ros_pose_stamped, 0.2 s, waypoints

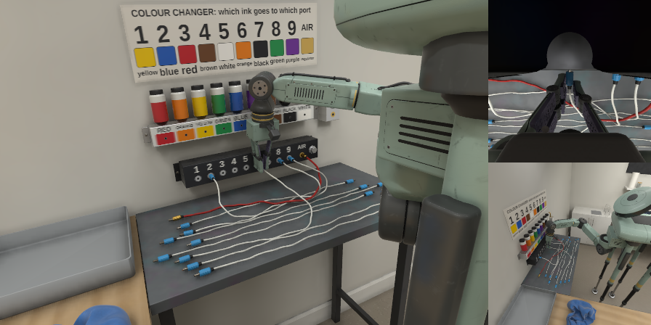R 755 -5 106, 15 0 -99, 0 -100 0, 12. Base. Camera -10 360 416, 88 -35 -33, -40 -91 -8
pose: {position: {x: 0.7555, y: -0.0053, z: 0.1062}, orientation: {x: -0.997, y: 0.001, z: -0.075, w: 0.001}}
gripper: {position: 0.0116}
base: {forward: 0.0000, left: 0.0000, turn_left: 0.000}

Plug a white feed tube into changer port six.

pose: {position: {x: 0.7590, y: -0.0058, z: 0.1062}, orientation: {x: -0.997, y: 0.002, z: -0.077, w: 0.001}}
gripper: {position: 0.0000}
